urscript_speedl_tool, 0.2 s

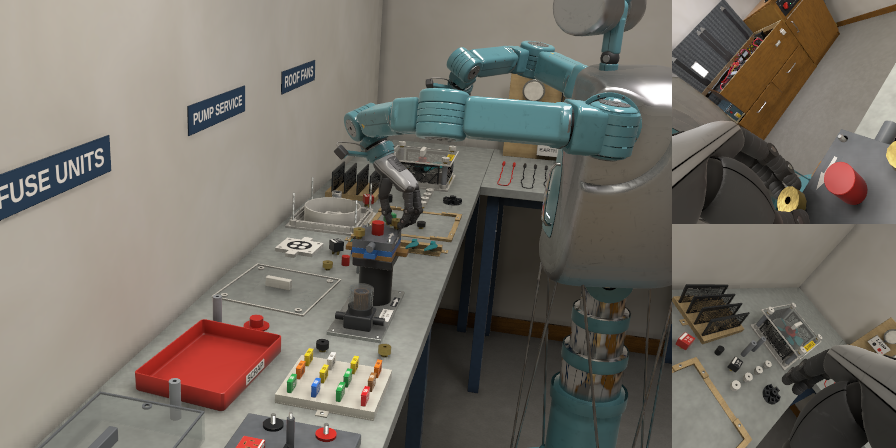R 316 429 2086, 0 100 0, 1 0 100, 96, tips 15 -12 123, 24 105 124, 6 106 125. L 150 520 1589, 0 100 0, -82 0 57, 17, tips 15 -30 123, 24 -61 125, 7 -64 125. Base. Camera 699, 1 32 95, 100 -4 0

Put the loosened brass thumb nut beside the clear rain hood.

speedl(in_tool([0.000, 0.000, 0.000, 0.00, 0.00, 0.00]), a=5) # right
rq_move(0) # right
set_thumb([0.000, 0.000, 0.000]) # right
set_index([0.000, 0.000, 0.000]) # right
set_middle([0.000, 0.000, 0.000]) # right
speedl(in_tool([0.001, -0.005, 0.003, 0.00, 0.00, -1.36]), a=5) # left
rq_move(250) # left
set_thumb([-0.001, 0.017, 0.010]) # left
set_index([-0.001, -0.009, 0.005]) # left
set_middle([0.003, -0.006, 0.004]) # left
set_base([0.000, 0.000, 0.00])
